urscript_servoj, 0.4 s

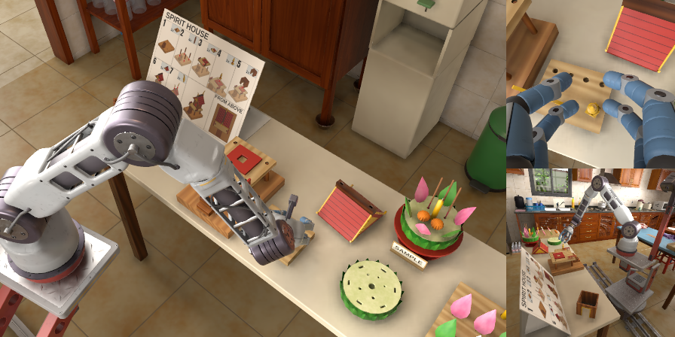R joints 70 42 109 72 45 -48, 620 -474 924, 69 9 -72, 12 -99 0, 34, tips 18 -28 146, 18 22 146, -18 22 146, -18 -23 146. Torso joints 445. Base. Camera -48 -718 1997, 56 30 -77, 48 -88 1
servoj([1.2194, 0.7257, 1.9110, 1.2634, 0.7881, -0.8375])
rq_move(187)
set_thumb([0.018, -0.028, 0.146])
set_index([0.018, 0.022, 0.146])
set_middle([-0.018, 0.022, 0.146])
set_ring([-0.018, -0.023, 0.146])
set_torso([0.445])
set_base([0.000, 0.000, 0.0000])

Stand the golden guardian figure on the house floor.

servoj([1.2259, 0.7417, 1.9079, 1.2787, 0.7932, -0.8641])
rq_move(191)
set_thumb([0.018, -0.024, 0.147])
set_index([0.018, 0.024, 0.147])
set_middle([-0.018, 0.024, 0.147])
set_ring([-0.018, -0.024, 0.147])
set_base([0.000, 0.000, -0.0001])
